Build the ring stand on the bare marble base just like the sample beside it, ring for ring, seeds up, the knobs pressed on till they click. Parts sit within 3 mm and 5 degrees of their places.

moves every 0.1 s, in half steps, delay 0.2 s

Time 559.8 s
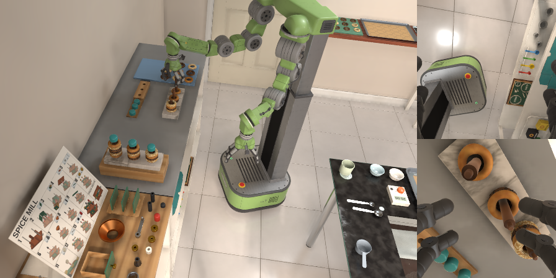C544 R468793666499600500578500437062t519461640i518539640m482539640r482461640e538750694 L562812539500600500400500497126t518574647i518426647m482426647r482574647e601767603

R481502610500510500500
R482504608500510500500
R481514607500508500500
R481528604503508500500
R480542600501508501500
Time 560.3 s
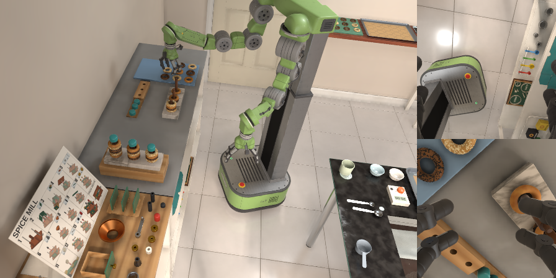C544 R462794694500600499572500431062t519461640i518539640m482539640r482461640e537749706 L562812539500600500400500497126t518574647i518426647m482426647r482574647e601766603

R481552595501510501500
R484558593500508500500
R485560590501508501500
R485558587501506501500
R486554583501506501500
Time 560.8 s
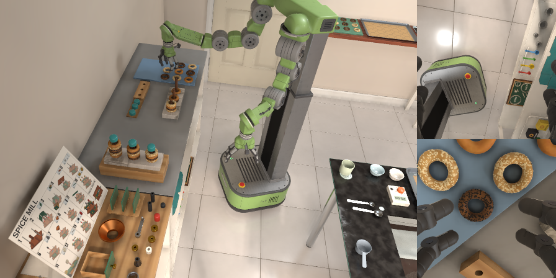C544 R457806719501600499567499426062t519461640i518539640m482539640r482461640e534753715 L562812539500600500400500497126t518574647i518426647m482426647r482574647e601766603

R488542567
R494532546
R497516524501502501500
hold
hold
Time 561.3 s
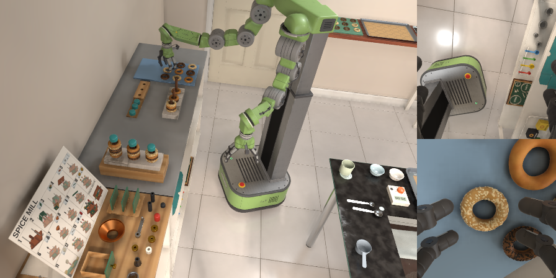C544 R454818736501600500564499423062t519461640i518539640m482539640r482461640e530756723 L562812539500600500400500497126t518574647i518426647m482426647r482574647e601766603

hold
hold
hold
R501498499
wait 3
R501512499t500504495i500495493m500495493r500505493
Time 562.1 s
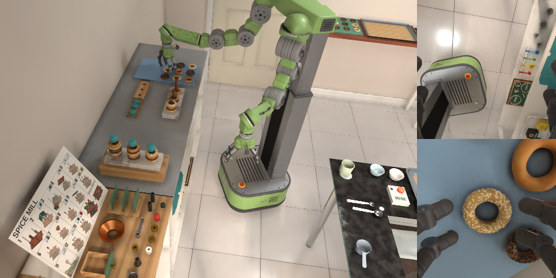C544 R454818736500600500564500423062t519461640i518539640m482539640r482461640e530756723 L562812539500600500400500497126t518574647i518426647m482426647r482574647e601766603

R501526499t500505493
R503530500i500495493m500495493r500505493
R503524500t500502497i500495496m500495496r500505496
R503516500i500495498m500495498r500505498
R503510500t500502498i500496499m500496499r500504499
Rt500503498i500495500m500495500r500505500
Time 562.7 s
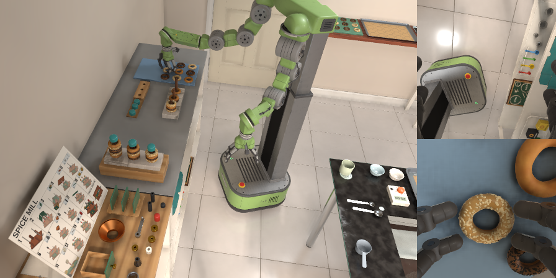C544 R454824735500600500564500423050t519466633i518532631m482532632r482468631e530757723 L562812539500600500400500497126t518574647i518426647m482426647r482574647e601766603

Rt500504499i500499500m500495500r500501500
Rt500504500m500499500
Rt500500501i500497499m500498499r500503499
Rt500501500i500493498m500494498r500507498
R501498499t500504499i500490497m500490496r500510497
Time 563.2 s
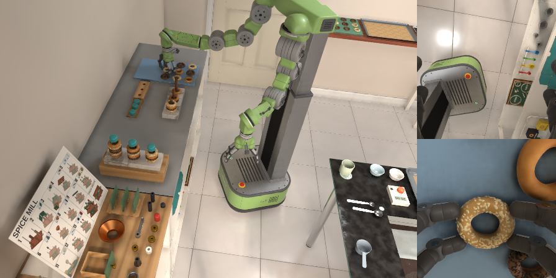C544 R454825735500600500564500423044t519469631i518529631m482527631r482471631e530758723 L562812539500600500400500497126t518574647i518426647m482426647r482574647e601766603

R503484497
R503466492500498500500m500493497
R507444475500496500500r500509497
R512430454500494500500
R516426434500494500500
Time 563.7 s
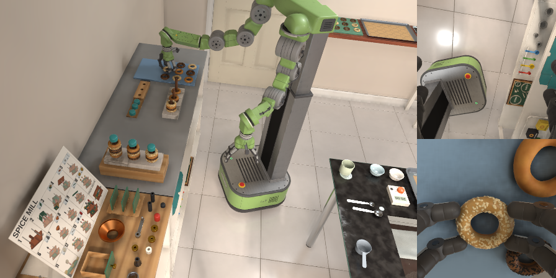C544 R454822735500600500564500423041t519470632i518526630m482525630r482472631e530757723 L562812539500600500400500497126t518574647i518426647m482426647r482574647e601766603

R518432419500492500500
R518438410500490500500t500504498
R520438409499490499500
R521440408499490499500
R520446406499490499500
